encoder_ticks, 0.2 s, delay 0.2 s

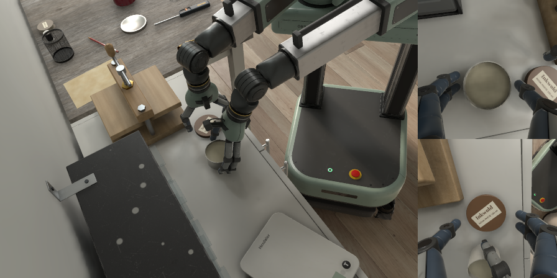R joints 32 84 54 0 -84 -160, 449 -423 37, 0 0 -100, -61 79 0, 97, tips 0 -56 145, 12 57 146, -12 59 146. L joints -45 83 208 6 -59 76, 545 -360 31, 23 -36 -91, -84 -54 0, 95, tips 0 57 146, 12 -55 147, -12 -56 147. Torso joints 598. Camera 1073 -104 902, -52 -28 -81, -28 95 -14
2414,3009,54,2046,1087,227,97,0,-56,145,12,57,146,-12,59,146,1533,2994,208,2115,1381,2916,95,0,57,146,12,-55,147,-12,-56,147,598

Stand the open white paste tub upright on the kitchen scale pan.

2414,3022,53,2046,1073,227,94,0,-57,145,12,55,146,-12,55,146,1533,2993,208,2114,1381,2916,96,0,57,146,12,-56,147,-12,-56,147,598
